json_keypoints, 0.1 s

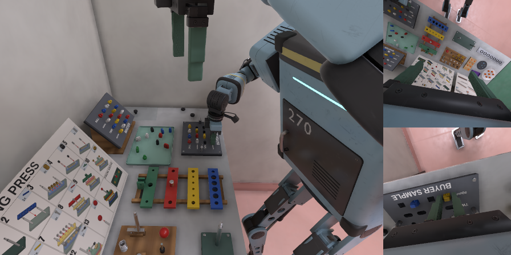R 219 -368 30, 2 0 -100, 25 97 0, 23. L 432 -13 523, 0 0 -100, 0 100 0, 110. Base. Camera 511 327 632, -21 -78 -58, -97 25 2
{"right": {"points": [216.9, -367.6, 150.2, 213.8, -388.8, 30.2, 224.5, -347.4, 30.2]}, "left": {"points": [431.9, -12.5, 643.3, 432.1, 52.4, 523.3, 432.4, -77.6, 523.3]}, "base": [0.0, 0.0, 0.000]}

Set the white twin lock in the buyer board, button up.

{"right": {"points": [221.0, -369.2, 173.2, 216.4, -389.3, 53.0, 226.7, -347.9, 53.3]}, "left": {"points": [431.9, -12.6, 643.4, 432.1, 52.3, 523.4, 432.4, -77.7, 523.4]}}
